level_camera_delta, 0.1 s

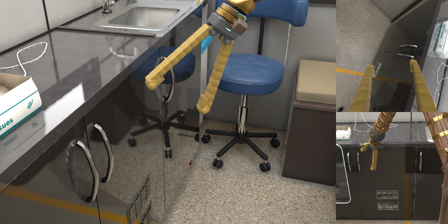R 15 399 804, -55 83 -13, -80 -56 -23, 140. Camera 730, -1 48 88, 100 2 0

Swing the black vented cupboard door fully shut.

done
